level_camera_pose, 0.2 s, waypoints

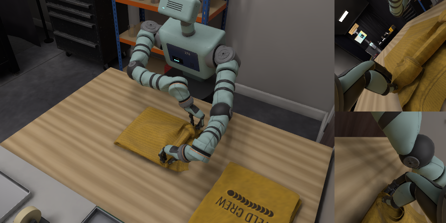R 130 889 957, -5 100 3, 86 6 -51, 7, tips 13 28 104, 18 46 106, 4 50 105. L 7 889 753, -21 97 12, 83 25 -50, 7, tips 13 -31 104, 16 -51 104, 3 -50 106. Base. Camera 923, 0 65 76, 100 -1 0
R533722489495600503586506449007t500500500i500500500m500500500 L502722438479597512583525450007t500500500i500500500m500500500 B500500500

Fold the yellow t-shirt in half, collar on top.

R533722489495600503586506449052t500475500i499525499m499519500 L502722438479597512583525450056t500529500i502476501m501477499
